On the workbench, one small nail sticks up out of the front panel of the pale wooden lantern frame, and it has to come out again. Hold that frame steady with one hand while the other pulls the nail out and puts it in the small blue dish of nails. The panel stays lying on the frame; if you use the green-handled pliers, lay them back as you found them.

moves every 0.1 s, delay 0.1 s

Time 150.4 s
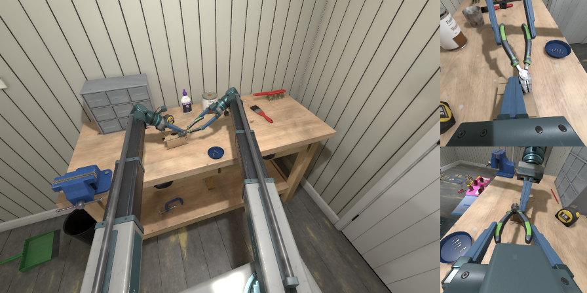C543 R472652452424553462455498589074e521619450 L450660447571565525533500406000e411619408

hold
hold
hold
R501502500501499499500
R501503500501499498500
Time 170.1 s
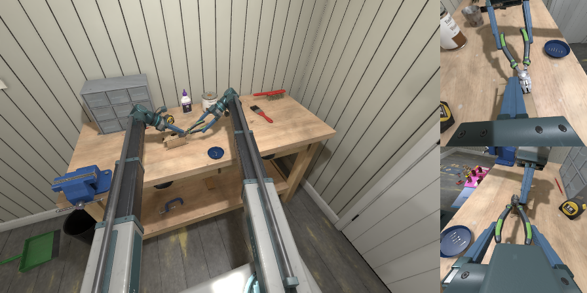C544 R473657452429560465455499589074e519619449 L450660446571566525533500406000e411619407

R499495499
R499495499
hold
hold
R499495499498500502500
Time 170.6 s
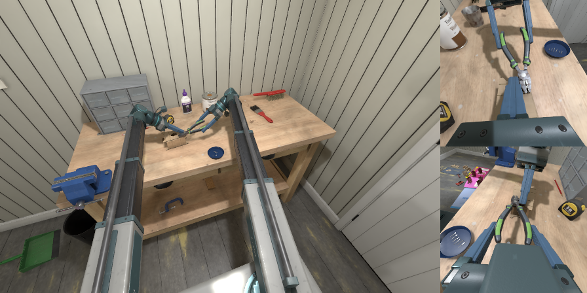C544 R473656452428560465455499589074e519619449 L450660446571566525533500406000e411619407

R498494499
hold
hold
hold
R499495499499500502500
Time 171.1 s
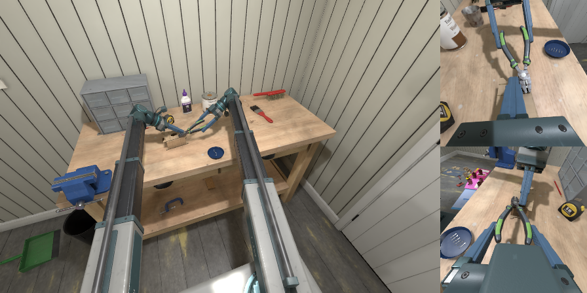C544 R473656452427559464455499589074e519619449 L450660446571566525533500406000e411619407

R498494499
hold
hold
R499496499499500501500
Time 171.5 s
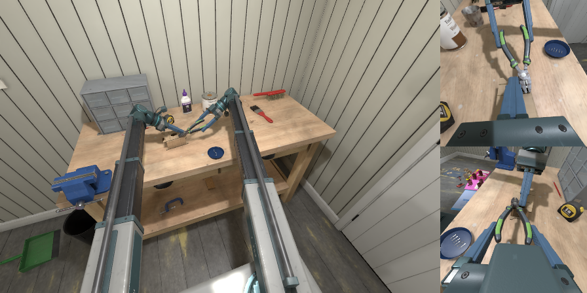C544 R473655452427558464455499589074e519619449 L450660446571566525533500406000e411619407

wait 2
R498496499499500502500
R498495499
R498495499498500502500
hold
